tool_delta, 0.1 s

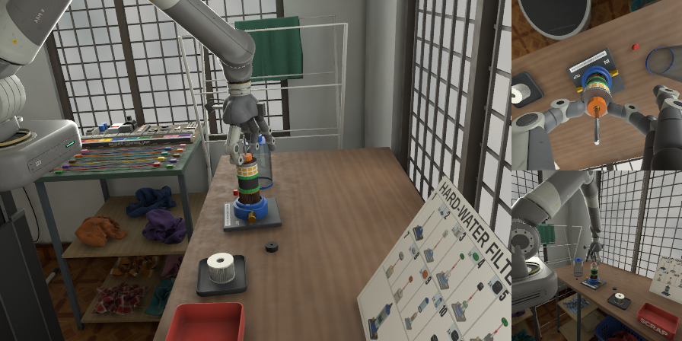R -59 419 1108, 0 100 0, 43 0 90, 34, tips 0 -30 158, 30 104 172, 0 27 160, -30 104 172. Base. Camera 1437, -3 38 92, 100 8 0

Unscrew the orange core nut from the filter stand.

R500500500500500554500t500501500i500517489m500500500r500517488 B500500500
